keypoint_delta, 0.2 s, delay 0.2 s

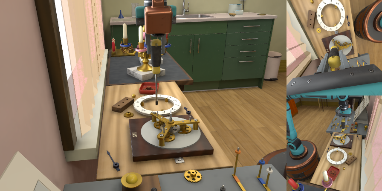R 34 152 704, 1 100 0, 100 -1 3, 31. Camera 417, -1 39 92, 100 3 0

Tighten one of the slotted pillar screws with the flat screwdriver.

R493504495508499501489499499
